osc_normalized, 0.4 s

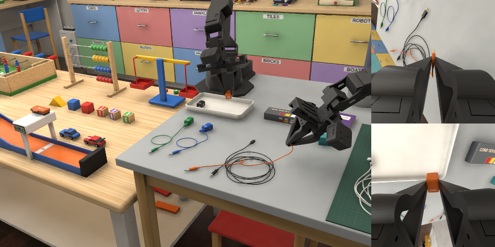R 268 -353 840, 17 28 -94, -18 95 25, 17. L 432 -108 809, 14 -61 -78, -50 64 -59, 4. Camera 1213 101 1275, -75 -49 -45, -52 85 -6

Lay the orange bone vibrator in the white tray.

[-0.095, -0.349, -0.060, -0.306, -0.072, -0.242, 0.78, -0.006, 0.090, 0.009, 0.177, 0.037, 0.096, 1.00]
